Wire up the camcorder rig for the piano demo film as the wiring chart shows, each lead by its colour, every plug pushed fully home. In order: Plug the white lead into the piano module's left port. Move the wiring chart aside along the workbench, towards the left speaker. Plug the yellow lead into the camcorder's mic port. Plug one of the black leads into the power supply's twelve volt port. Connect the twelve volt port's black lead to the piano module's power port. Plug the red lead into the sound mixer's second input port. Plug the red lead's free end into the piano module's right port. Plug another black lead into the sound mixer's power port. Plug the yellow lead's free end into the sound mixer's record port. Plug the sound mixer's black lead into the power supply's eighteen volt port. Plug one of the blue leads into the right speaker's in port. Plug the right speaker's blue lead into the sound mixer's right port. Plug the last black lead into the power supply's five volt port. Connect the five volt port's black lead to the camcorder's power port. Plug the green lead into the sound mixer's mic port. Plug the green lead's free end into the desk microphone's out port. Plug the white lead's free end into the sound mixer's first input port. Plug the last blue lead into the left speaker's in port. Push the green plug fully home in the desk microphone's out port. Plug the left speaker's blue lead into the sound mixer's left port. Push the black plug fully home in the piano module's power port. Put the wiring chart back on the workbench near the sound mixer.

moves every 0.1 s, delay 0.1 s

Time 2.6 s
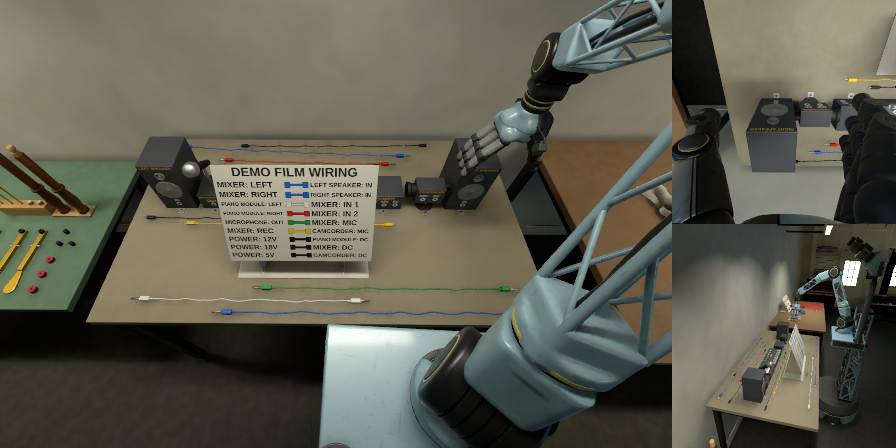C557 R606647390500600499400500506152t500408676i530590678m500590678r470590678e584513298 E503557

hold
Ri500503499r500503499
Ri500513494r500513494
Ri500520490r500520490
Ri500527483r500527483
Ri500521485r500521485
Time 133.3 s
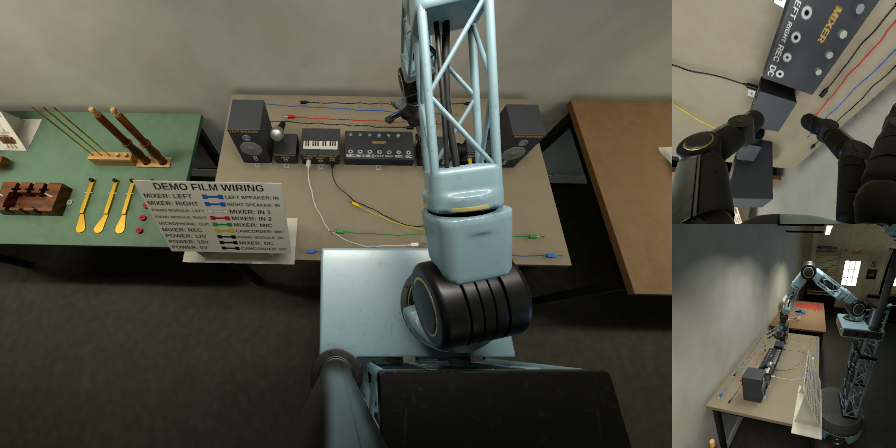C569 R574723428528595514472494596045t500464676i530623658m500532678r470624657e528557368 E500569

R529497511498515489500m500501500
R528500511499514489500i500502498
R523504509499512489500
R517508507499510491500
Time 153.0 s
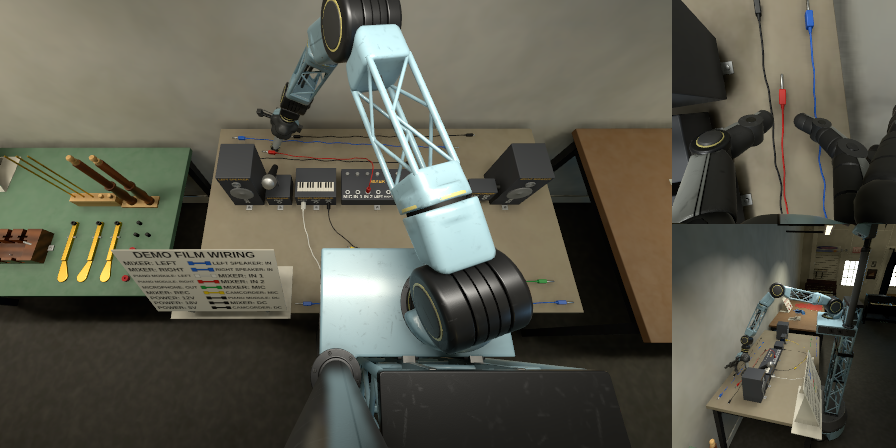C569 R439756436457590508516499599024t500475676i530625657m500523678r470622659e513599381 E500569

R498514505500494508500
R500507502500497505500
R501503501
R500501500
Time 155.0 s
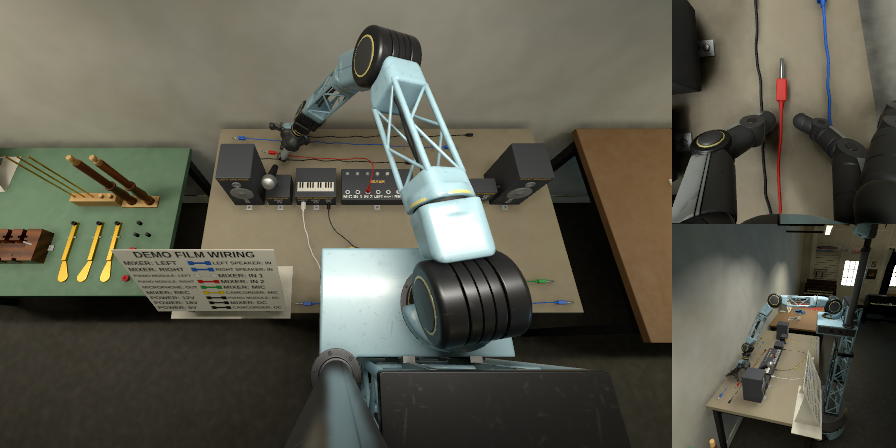C569 R441773436450586508516500599021t500477675i530619662m500522678r470625657e525619386 E500569

R489501499t500494502i500505496m500501500
R485502501
R484502502t500496501i500503497
R487504501
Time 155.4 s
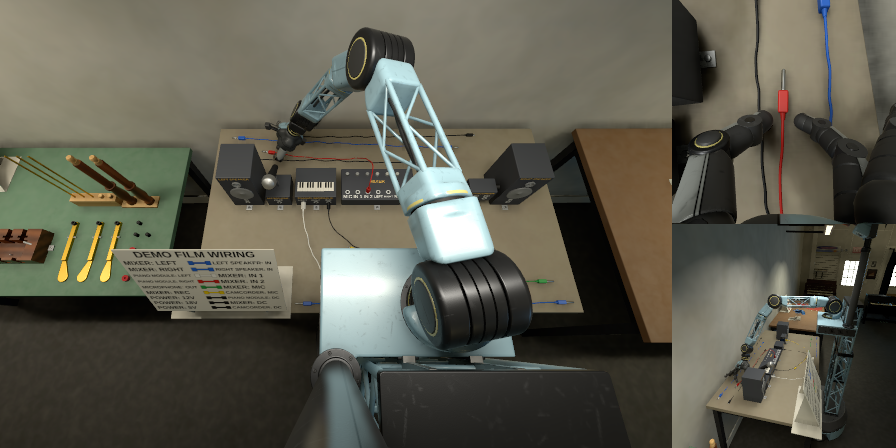C569 R436773437450586507516501599026t500474676i530624658m500523678r470625657e520620385 E500569

R492505501
hold
Rt500498501
Rt500499501
hold
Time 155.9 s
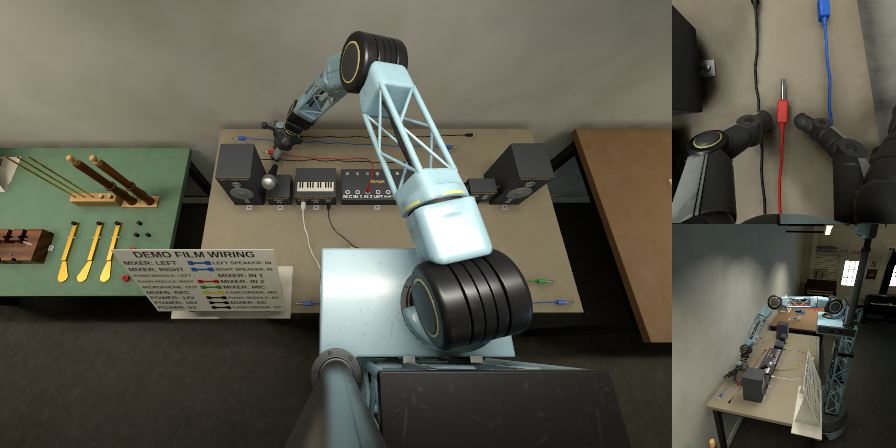C569 R434773437450586507516501599026t500474676i530625657m500523678r470625657e518621385 E500569

R498504499
R498502499t500499501
R497500500t500499501
R495499500501498499500
R494500500501496499500t500500501
R495503500501497500500
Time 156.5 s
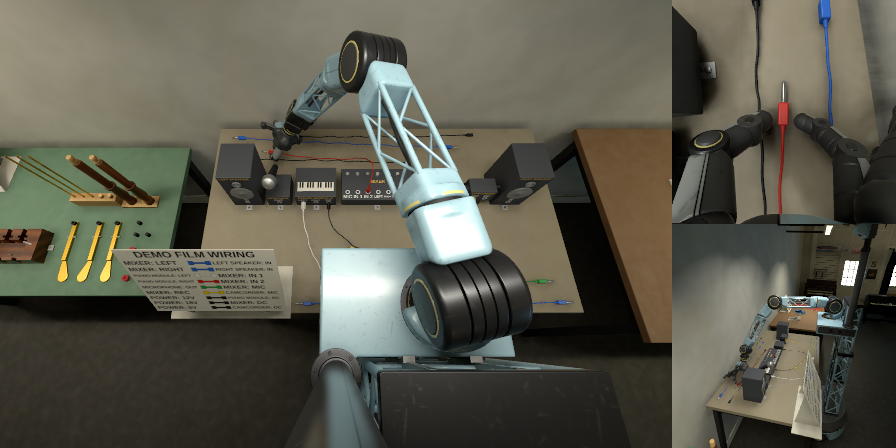C569 R433773437451587507515501599026t500473676i530625657m500523678r470625657e517621384 E500569

R498505501t500501500
hold
Rt500501500
R500505500
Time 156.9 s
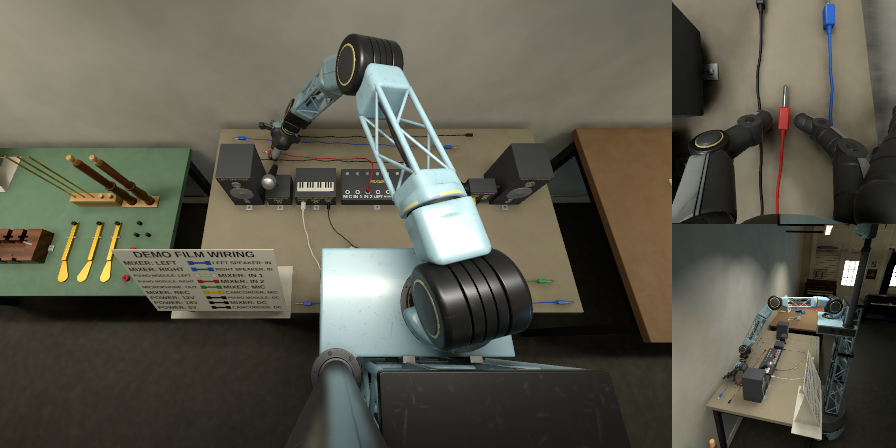C569 R431773437450587505512501599026t500473676i530625657m500523678r470625657e516622384 E500569

hold
Rt500503500m500499500
R502505500t500503499m500497499
R503504500t500509497i500496504m500488496r500497503
Rt500518493i500493506m500475489r500494505
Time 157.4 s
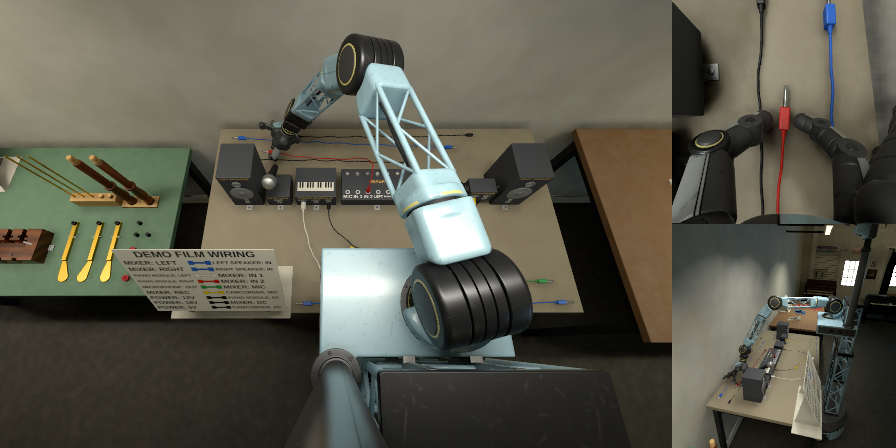C569 R432773437450586505512501599023t500475676i530625657m500521677r470625657e516622384 E500569

Rt500527488i500493506m500464481r500493506
Rt500526487i500492506m500466480r500492506
R502502500t500526488i500492506m500466481r500492506
R502500500i500492506r500492506
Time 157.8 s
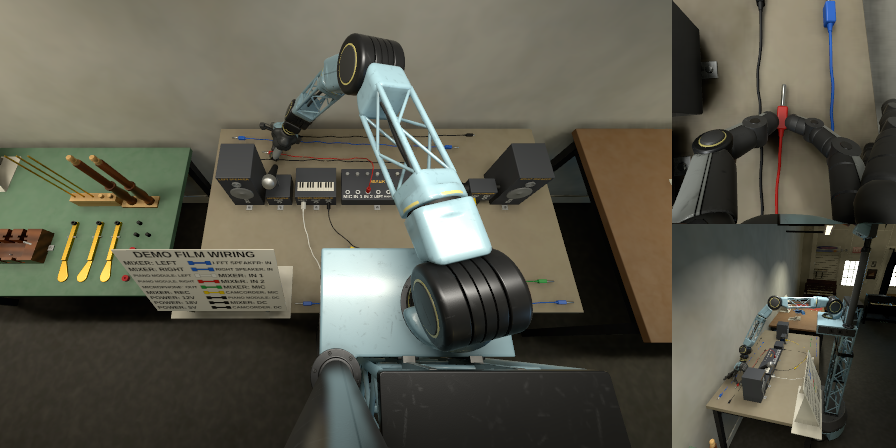C569 R432774437450587506512500599006t500482673i530614665m500511674r470615665e517622384 E500569

R501497500i500492505r500492505
R501492500i500492505m500465479r500492505
R502485500500501500500i500493504r500492505
R505478499499503499500t500518492i500493504m500468481r500492505
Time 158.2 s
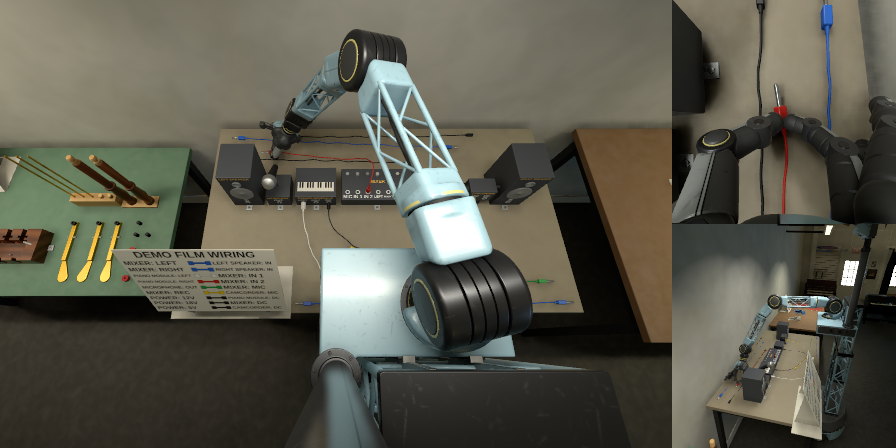C569 R433770437450587507513500599000t500489671i530605672m500510675r470606671e518618384 E500569

R506473499499505498500t500510497i500493504m500473485r500492505
R504481500499504498500t500506498i500493504m500483491r500492504
R502493500t500508497i500496502m500481489r500496502
Rt500508497m500481490
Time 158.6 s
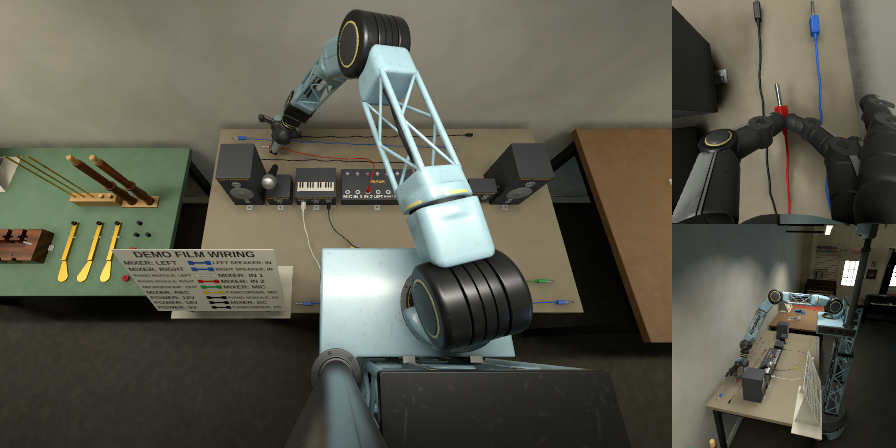C569 R435763437453588508518501598000t500489672i530597676m500510676r470597676e517609383 E500569

R500500500t500504499m500487493r500498500
Rr500499500
Rr500499500
Rr500499500
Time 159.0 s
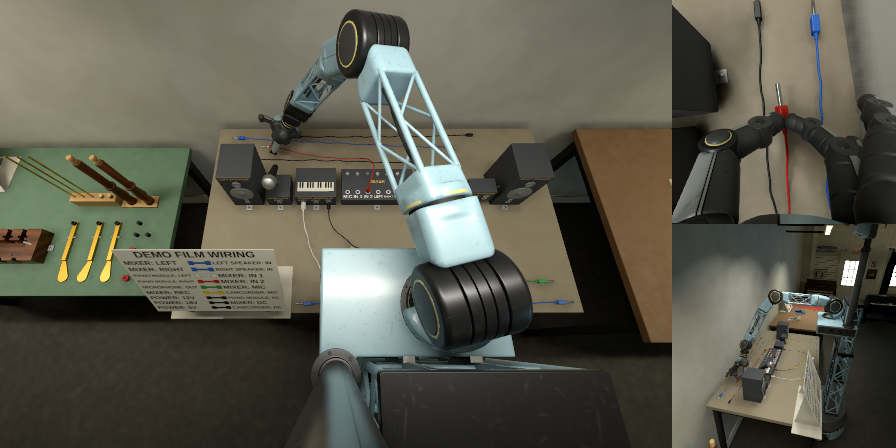C569 R435763436453588508518501598000t500489672i530596676m500510676r470595676e516609383 E500569

R501502501500499500500
R501505503501496501500
R502510505501493501500
R503515506500491501500t500509497m500482492
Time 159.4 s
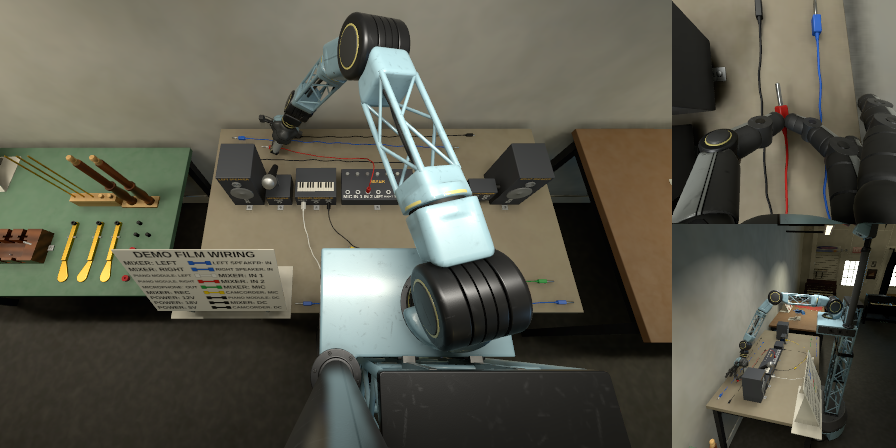C569 R435765438452587506512500599000t500489672i530596676m500510676r470594676e517613384 E500569

R502516506500492502500t500512495m500478489
R502515503500495501500t500515494m500474486
R501511501500498501500t500516492m500469482
R500508500t500515493m500470482
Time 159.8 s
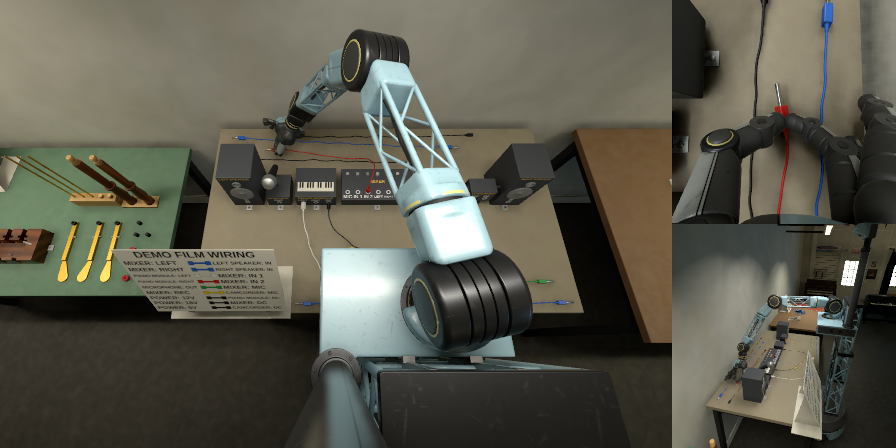C569 R436771439450587502504500600000t500491672i530596676m500511677r470595676e519621385 E500569

R500506500t500507497m500484492
Rt500499500m500500499
Rm500501500
Rt500499500
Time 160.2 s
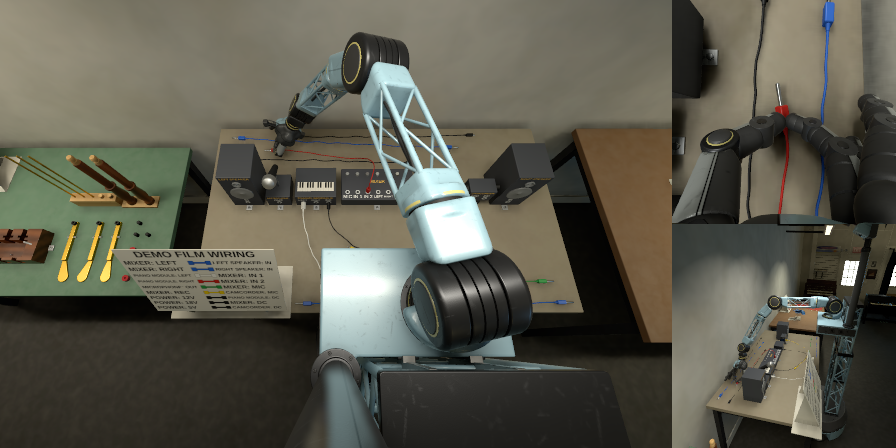C569 R435772440450587503504499600000t500490672i530596676m500512677r470595676e519622385 E500569

Rt500499500m500501500
Rt500498500
Rt500494500i500502499m500505500r500501500
Rt500487502i500515491m500511500r500511494
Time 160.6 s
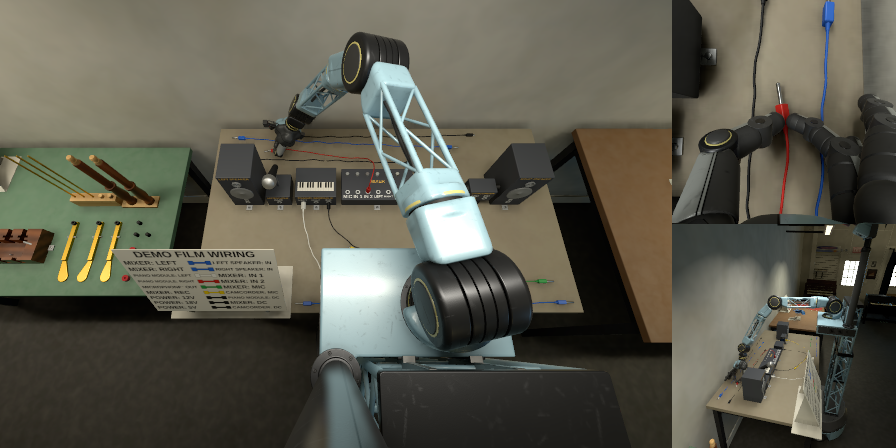C569 R436772440450587504504498600003t500487672i530597676m500514677r470596675e519622385 E500569

Rt500487503i500517490m500511501r500517490
Rt500492503i500516490m500506501r500526482
Rt500496502i500514489r500520486
Ri500511491r500511492
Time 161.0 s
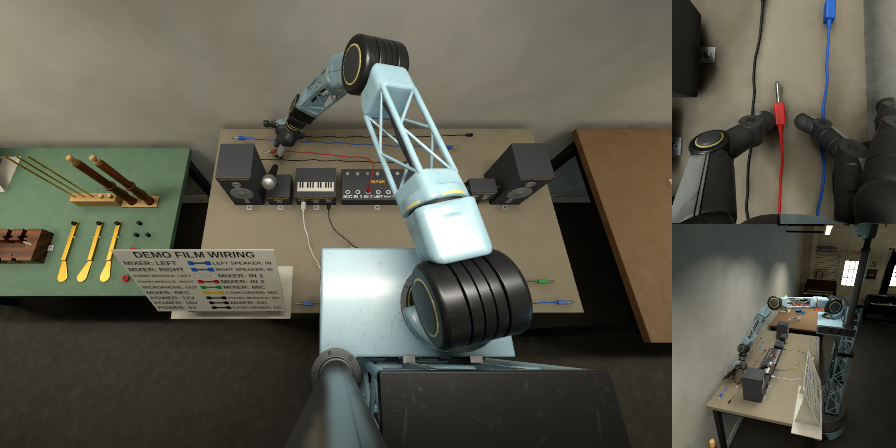C569 R436773439450587502504500600024t500476675i530616664m500524678r470621659e519623385 E500569

hold
hold
R500498500500498500500t500502500i500502498m500498500
R500497499500496500500t500504499i500499500m500494498r500499501
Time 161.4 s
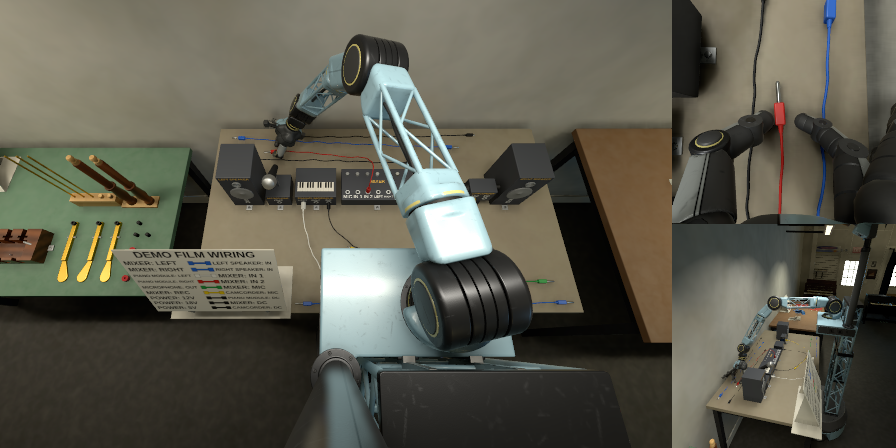C569 R436773439450587501503500600024t500475676i530624658m500523678r470624657e519623385 E500569

R499496499500493500500t500501500i500501499m500499500r500500499
R499496500500491500500t500501500m500498500r500500499
R499498500500491500500t500506498i500497503m500491497r500496503
R499502499500493500500t500501500i500500501m500499500r500501499
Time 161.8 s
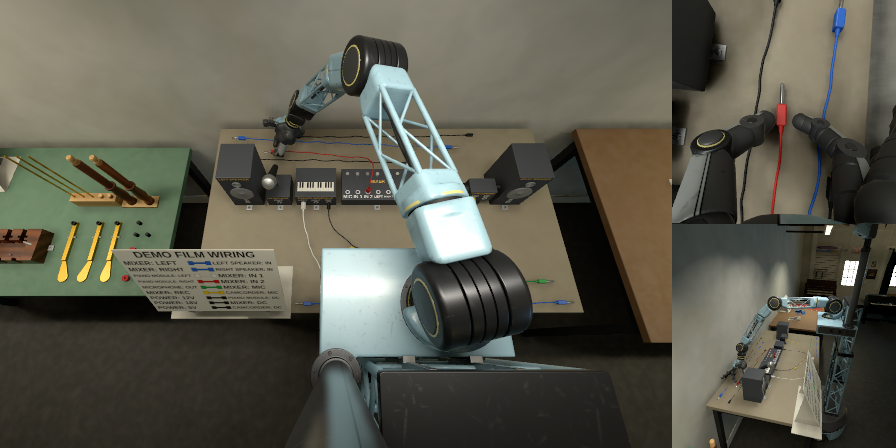C569 R435771439450587496491500600016t500478675i530624658m500518677r470623658e519624385 E500569

R499505500500496500500t500498501i500501499m500503502
R499507500500498500500t500497501
R500506500i500501499m500503501
R500505499i500504496
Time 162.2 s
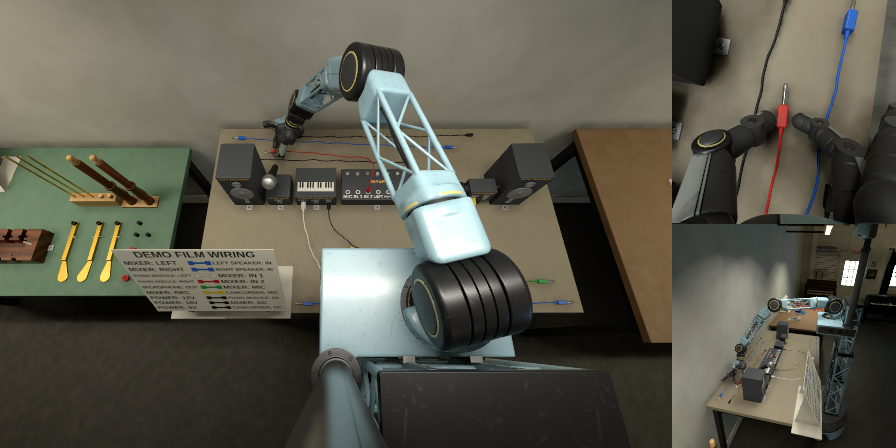C569 R435773439450587493487500599019t500478675i530621660m500521678r470624657e518627384 E500569

hold
R501504500t500498501
hold
Rt500497502
Rt500499501i500503498m500498500
Rt500503501m500495500
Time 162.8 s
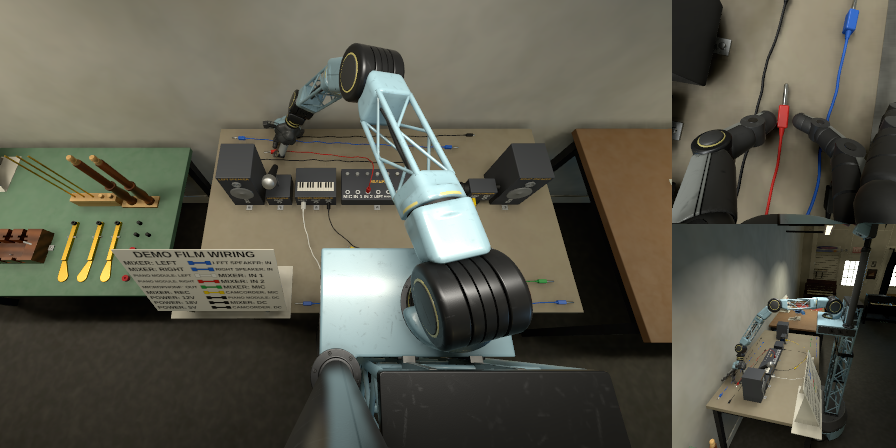C569 R435773439450586493487501599019t500478675i530623659m500521678r470624657e518627384 E500569

hold
Rt500503501m500495500
Rt500504500m500495500
Rt500505500m500495500
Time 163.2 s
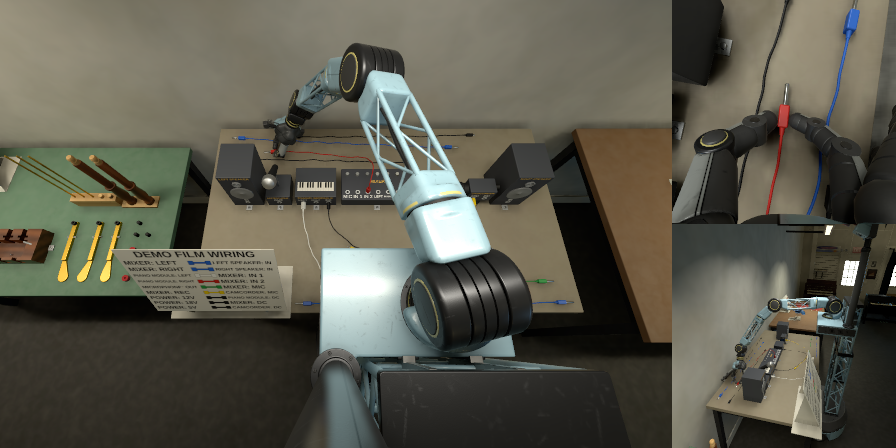C569 R435773439450586493487501599012t500480676i530624657m500515678r470624657e518627385 E500569

Rt500505498i500500501m500492497r500500501
Rt500516493i500494505m500476488r500498502
Rt500527487i500493506m500462477r500493506
Rt500530484i500490508m500459473r500490508
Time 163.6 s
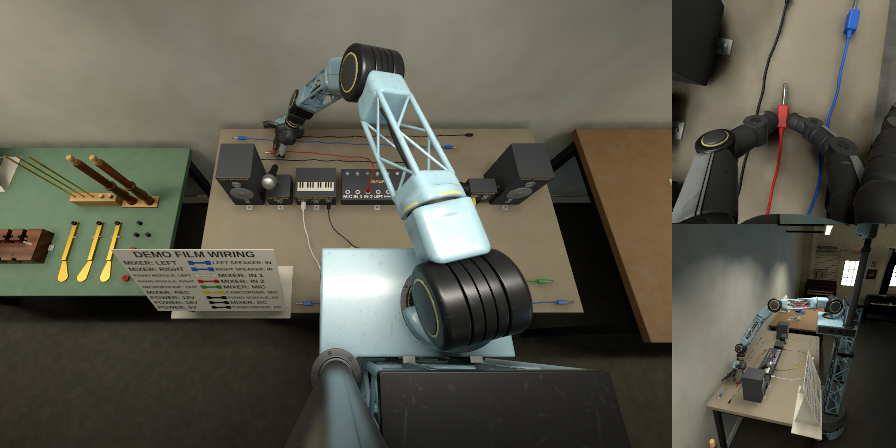C569 R435773439450586492487501599007t500482675i530617663m500512677r470619662e518627384 E500569

Rt500529485i500494504m500459474r500492506
R500502501i500496503r500495503
R500499500i500499501r500496503
R501494499i500501499r500497502
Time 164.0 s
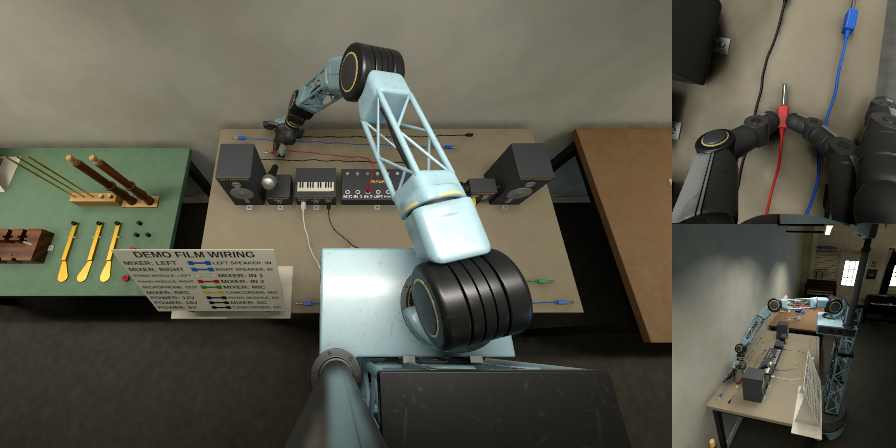C569 R435773439450587494487499599006t500482675i530608670m500512677r470610669e518627384 E500569

R504487498
R508481497499502499500t500526487i500499500m500462476
R511479496499504498500t500521491i500494503m500469483r500500499
R508486497t500516493i500492505m500476488r500500499
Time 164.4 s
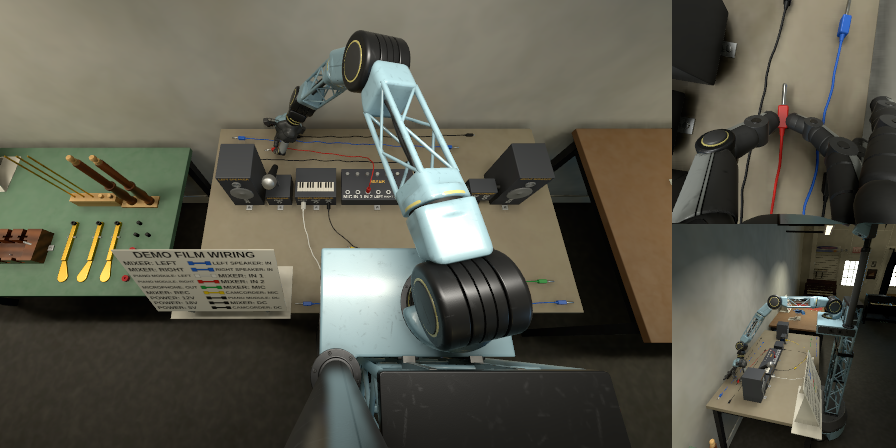C569 R438766438451587495490500599007t500482675i530606671m500512677r470604673e520618385 E500569

R503495499500501499500t500513495i500492505m500481491r500502499
R500500500i500495503r500505497
Ri500499500r500506496
Ri500501499r500504497
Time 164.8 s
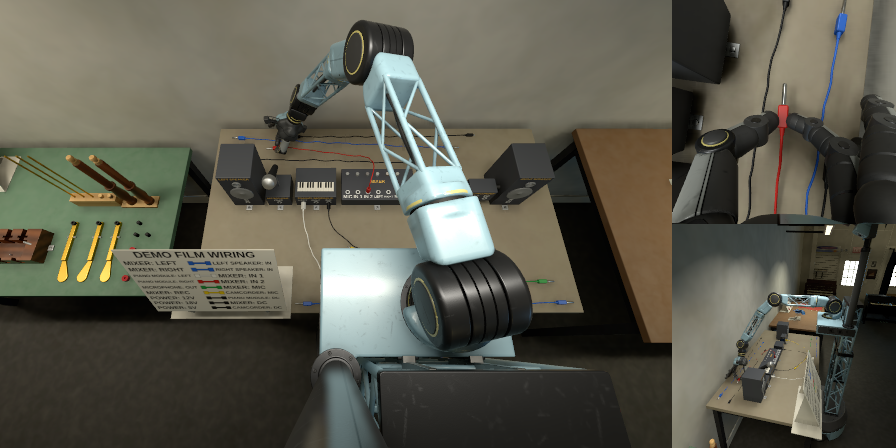C569 R439765437452588495491500600007t500482675i530599675m500513677r470604673e520615385 E500569

Ri500501499r500504497
R506495497499503499500i500498500
R518487493499509497500
R528481488499513495500t500515494i500497501m500478490
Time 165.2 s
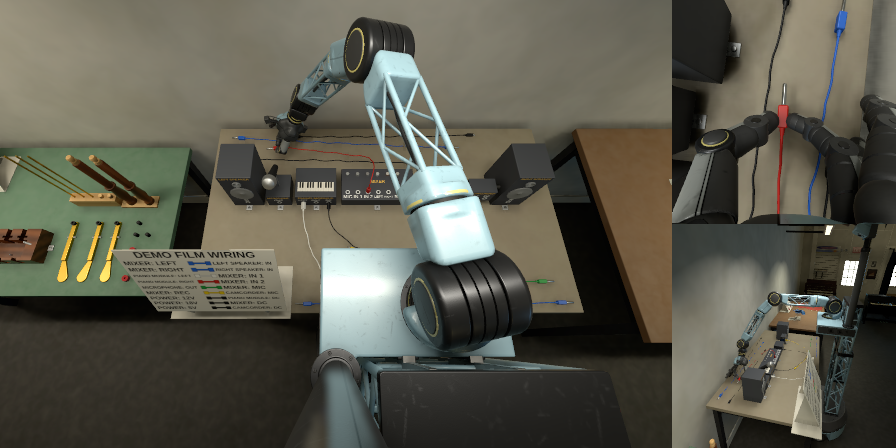C569 R442763436454589497497501600007t500482675i530597675m500513677r470602674e521610384 E500569

R534481484499516494500t500518493i500497501m500474487
R536483481499517493500t500521491m500470484
R536484478499517493500t500524489m500466481
R534485473499518494500t500526487m500462477
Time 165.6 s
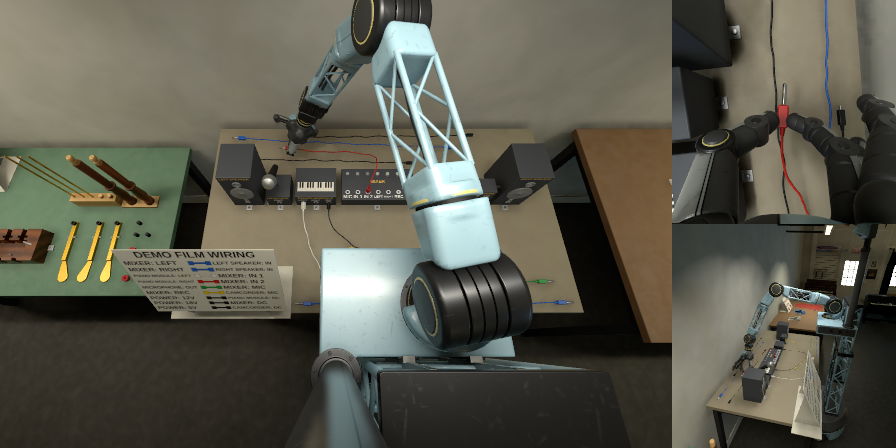C569 R457755428462592507522501598007t500482675i530595676m500513677r470602674e523591382 E500569

R532486469500518494500t500528485m500458473
R528487465500518495500
R522487460500518495500
R517488456501518495500
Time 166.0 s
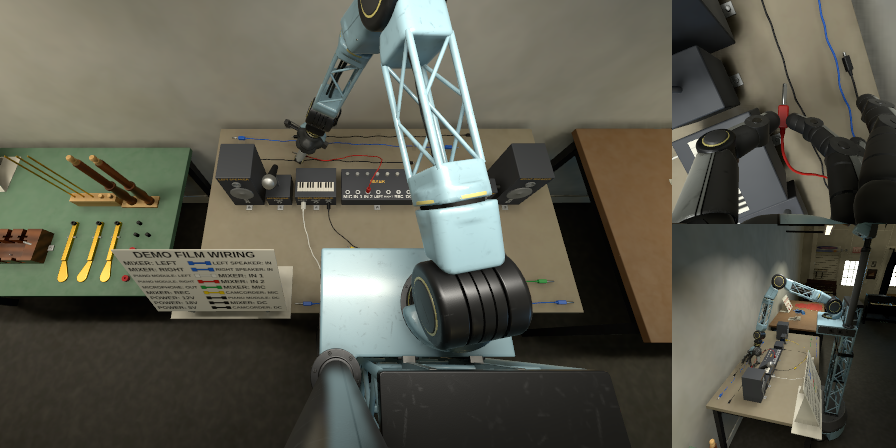C569 R468750416471594516545499589006t500483675i530594676m500513677r470602674e525580379 E500569

R511489452501518495500
R507491449502518496500e494486492
R504493448502518497500
R502495447503518497500
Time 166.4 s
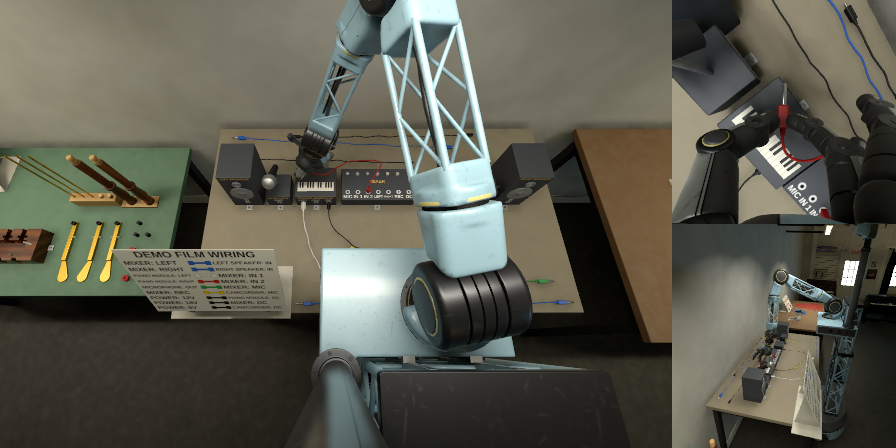C569 R474745393483595526569493572006t500483675i530594676m500513677r470602674e524570374 E500569

R498497447503518497500
R497501449504518498500
R498505453504518498500
R501510457505518498500
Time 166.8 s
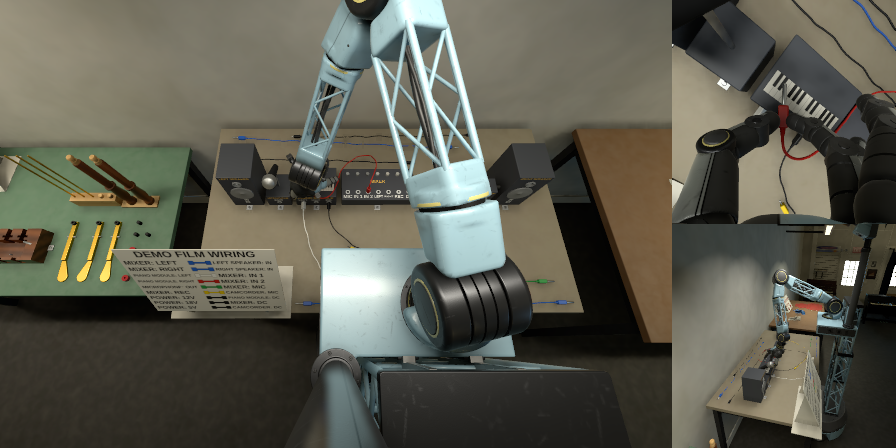C569 R473745372494594534586487550006t500483675i530594676m500513677r470602674e517574374 E500569

R502515462506518499500
R504520469506517499500
R507526476506517500500
R507529484506517500500
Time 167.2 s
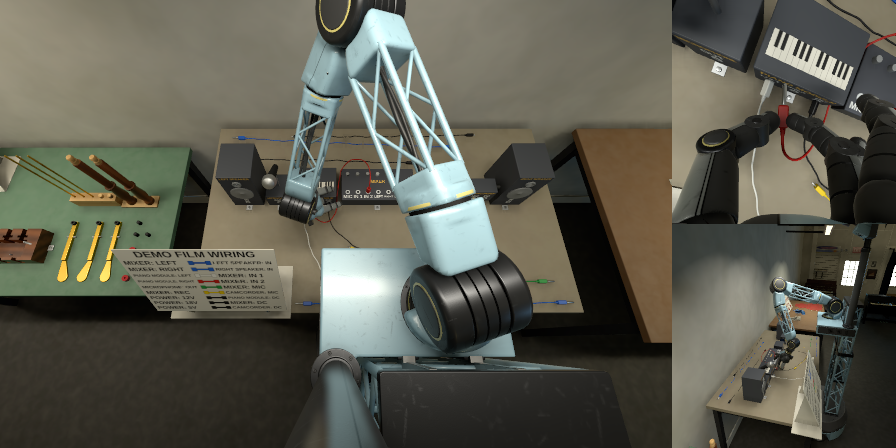C569 R476753358505590543596483524006t500483675i530594676m500513677r470602674e506591377 E500569

R507531491506515500500
R506530497506513500500
R505525500505510500500
R503518502504506500500
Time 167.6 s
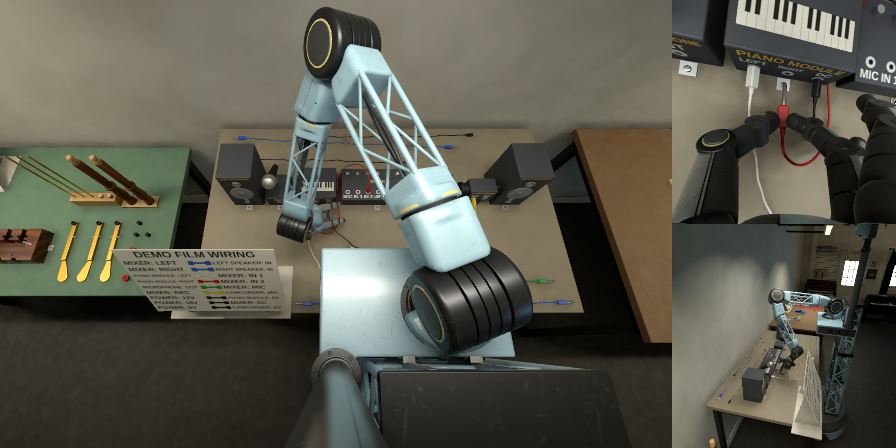C569 R478765356514587548598482503006t500483675i530594676m500513677r470602674e501608378 E500569

R502511502502504500500t500526487m500461476
R501506501t500521491i500497502m500468483r500504497
Rt500515494i500494503m500475488r500503498
Rt500512495i500496502m500480491r500504497
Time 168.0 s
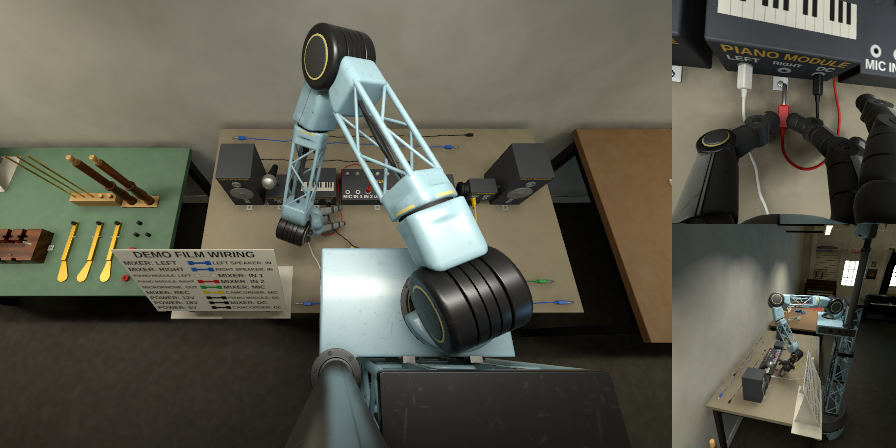C569 R479768357516586549598482499007t500482675i530592678m500513677r470600675e500612378 E500569

Ri500500499r500506496
Ri500503499r500507496
R500499501501500499500
R499499502501500497500
